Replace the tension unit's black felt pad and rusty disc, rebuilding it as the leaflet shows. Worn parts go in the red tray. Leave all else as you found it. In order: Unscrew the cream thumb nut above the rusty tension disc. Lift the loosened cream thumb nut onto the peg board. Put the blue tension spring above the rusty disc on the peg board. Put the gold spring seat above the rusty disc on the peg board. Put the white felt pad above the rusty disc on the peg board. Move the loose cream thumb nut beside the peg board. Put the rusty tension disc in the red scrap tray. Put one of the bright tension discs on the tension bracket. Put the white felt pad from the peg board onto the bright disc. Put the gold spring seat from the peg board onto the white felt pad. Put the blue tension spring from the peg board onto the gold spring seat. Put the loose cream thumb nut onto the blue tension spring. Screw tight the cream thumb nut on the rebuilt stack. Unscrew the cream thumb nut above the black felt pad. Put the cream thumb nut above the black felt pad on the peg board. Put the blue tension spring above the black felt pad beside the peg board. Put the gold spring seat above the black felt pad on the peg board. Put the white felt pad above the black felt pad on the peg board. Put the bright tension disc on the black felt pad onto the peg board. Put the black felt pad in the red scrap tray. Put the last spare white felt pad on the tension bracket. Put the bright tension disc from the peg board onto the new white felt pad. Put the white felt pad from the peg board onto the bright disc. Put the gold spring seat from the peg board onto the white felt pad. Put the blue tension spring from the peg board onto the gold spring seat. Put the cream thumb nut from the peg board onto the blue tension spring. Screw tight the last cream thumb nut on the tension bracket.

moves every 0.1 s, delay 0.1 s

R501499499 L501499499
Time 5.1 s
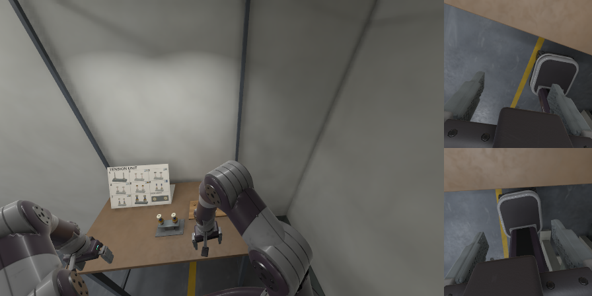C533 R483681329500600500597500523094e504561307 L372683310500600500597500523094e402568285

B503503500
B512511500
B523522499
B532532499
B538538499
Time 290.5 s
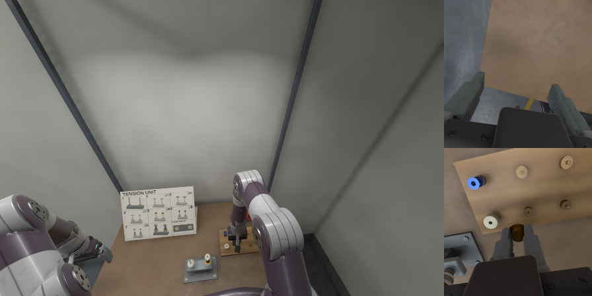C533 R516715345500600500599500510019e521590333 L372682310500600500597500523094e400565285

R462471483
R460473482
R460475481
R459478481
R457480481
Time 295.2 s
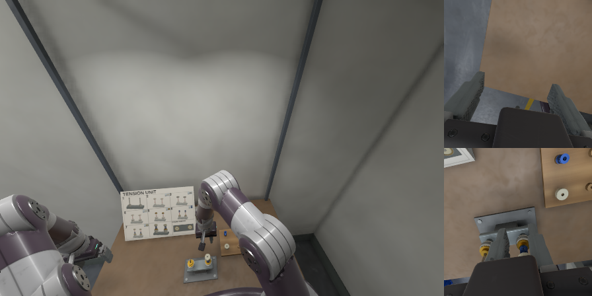C533 R482701342500600499599501511030e499579319 L372682310501600500597500523094e401565286

R534523530
R533526529
R532530528
R529531526
R523526519
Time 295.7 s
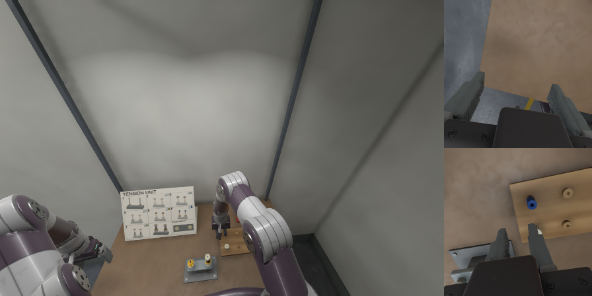C533 R499715358500600499599500511030e510592332 L372682310501600500597500523094e400565285

R515519513
R508510506
hold
R501500499
hold
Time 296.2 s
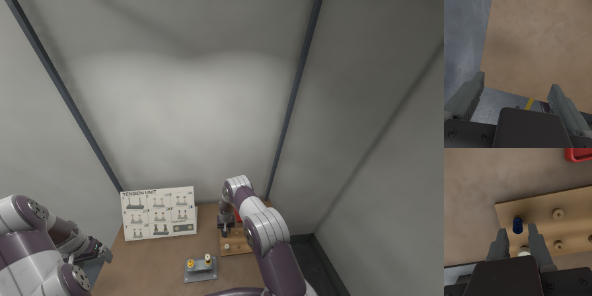C533 R504722363500600500599500511030e515601337 L372682310501600500597500523094e400565285

R501501500
R501508500
R501516499
R501517499
R501512499
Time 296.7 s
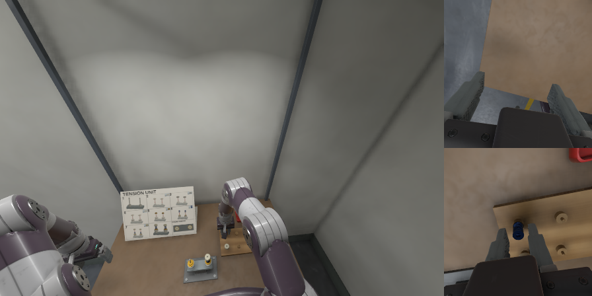C533 R504726363500600500599500511030e514604337 L372682310501600500597500523094e400565285

R501506499
hold
hold
R501499500500500500479
hold
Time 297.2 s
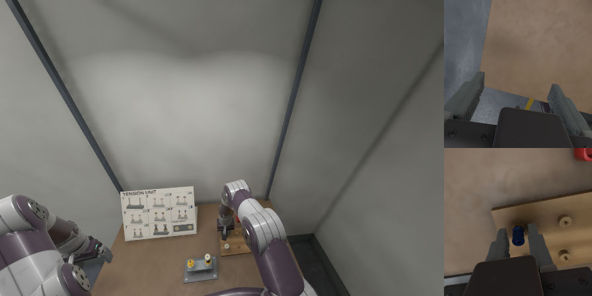C533 R504729363500600500599500511029e514608338 L372682310501600500597500523094e400565285

hold
hold
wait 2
R501489499
R500478498
R494470493
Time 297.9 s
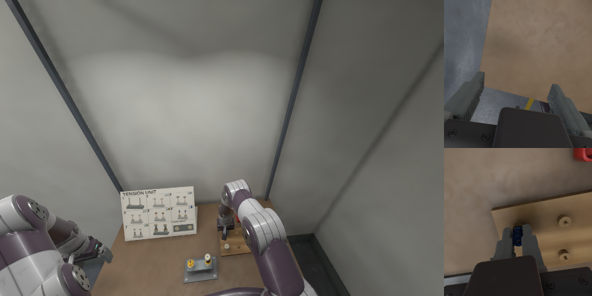C533 R504728363500600500599500511015e514606338 L372682310501600500597500523094e400565285

R487467486
R479465478
R474466473
R471469470
R469471469
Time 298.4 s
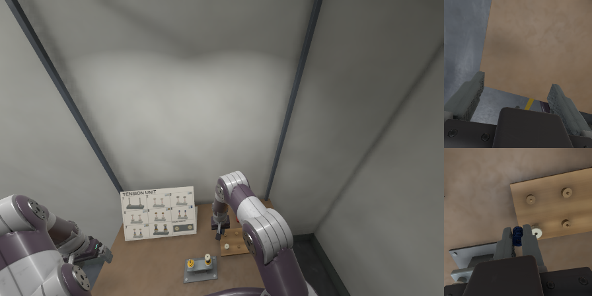C533 R495711355501600501599499511015e508589330 L372682310501600500597500523094e400565285

R468474467
R467477466
R466480465
R465483465
R464488464
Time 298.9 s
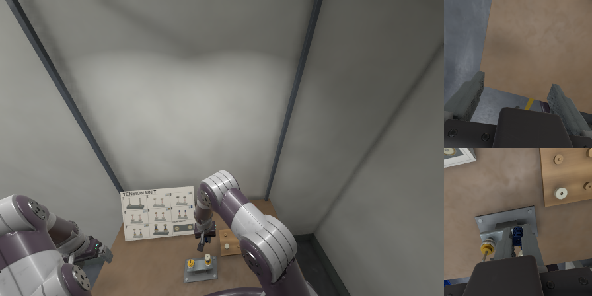C533 R478698338501600501599499511015e498577316 L372682310501600500597500523094e401565286

R465493465
R472498471
R480501479
R490501489
R497500496
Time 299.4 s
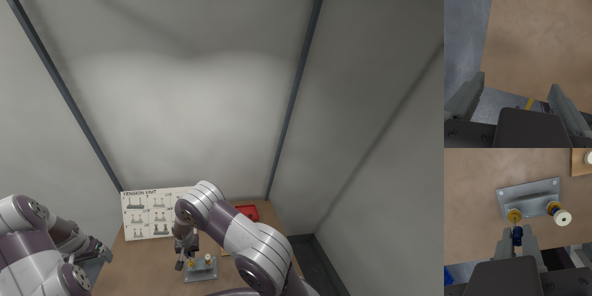C533 R462695322501600500599499511015e489575304 L372682311501600500597500523094e401565286

hold
hold
R502506499
R502513498
R502514499
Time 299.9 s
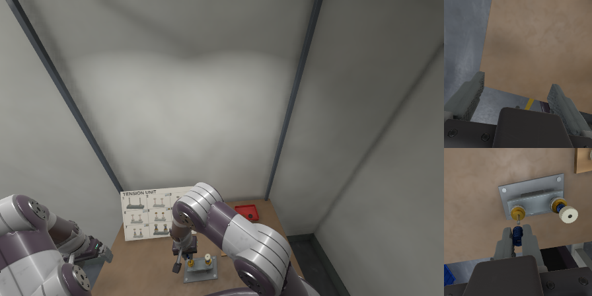C533 R461696321500600500599500511015e487576304 L372682311501600500597500523094e401565286

R501511500
R501508499
R501506499
hold
hold
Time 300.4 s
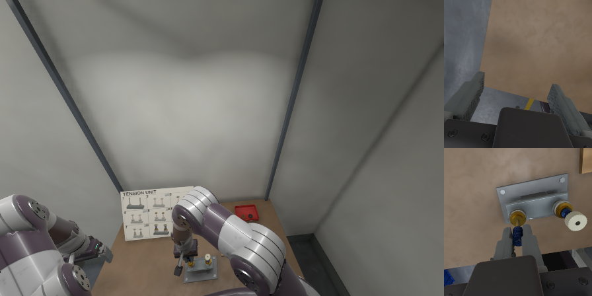C533 R461702321500600500599500511015e486581305 L372682310501600500597500523094e401565286

hold
R502509499
R502517499
R501517499
R501513499500500500514
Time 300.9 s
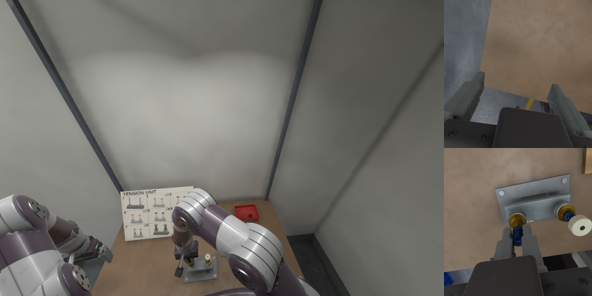C533 R461706321500600500599500511015e484585306 L372682311501600500597500523094e401565286

R501507499501500501511
hold
R502499499500500500500
hold
hold
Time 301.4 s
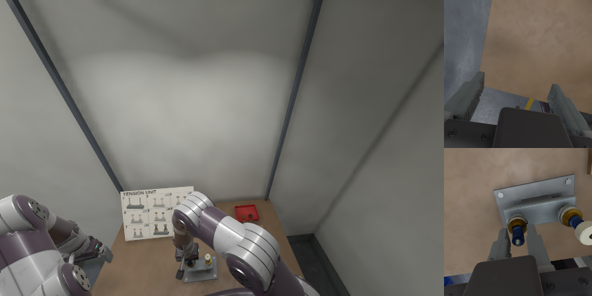C533 R461710321500600500599500511026e483588307 L372682311501600500597500523094e401565286

hold
R501482499
R502465500
R508456504
R517458508500500500505
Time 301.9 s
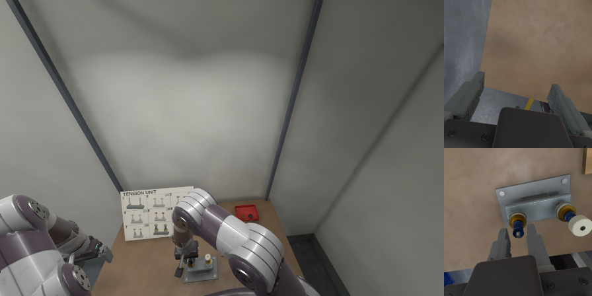C533 R462703321500600500599500511026e486582305 L372682310501600500597499523094e401565285

R530472515
R540489521500500500504
R545505524
R545517523500500499505
R542526521
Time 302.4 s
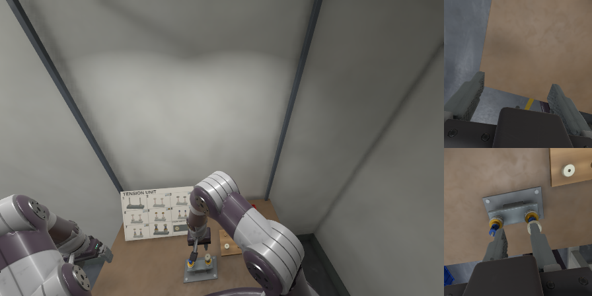C533 R477692330499600500599501511035e498571310 L372682311501600500597499523094e401565286

R539531519
R536535519
R534538517
R531540515
R528540514
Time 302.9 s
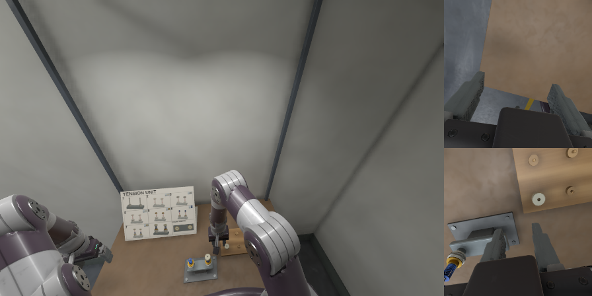C533 R496709341500600500599500511040e507585325 L372682310501600500597500523094e401565286

R522534510
R515525507
R508513503
hold
R502499500
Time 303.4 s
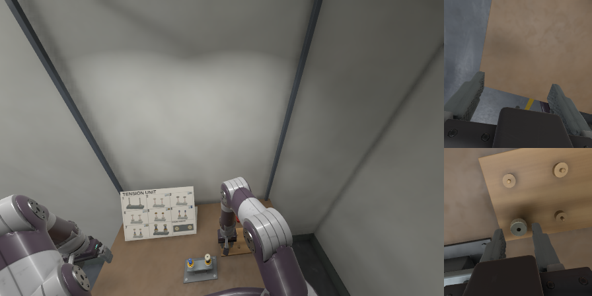C533 R506725346500600500599500511040e512600333 L372682310501600500597500523094e400565285

hold
R501500500
R501506499
R501512499
R501513499
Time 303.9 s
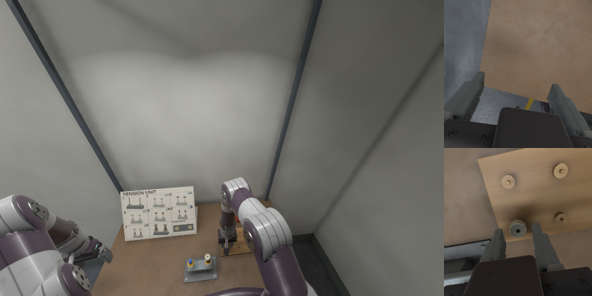C533 R506726346500600500599500511040e512601333 L372682310501600500597500523094e400565285

R501509499
R501505499
hold
R501499499
R501499499500500500479
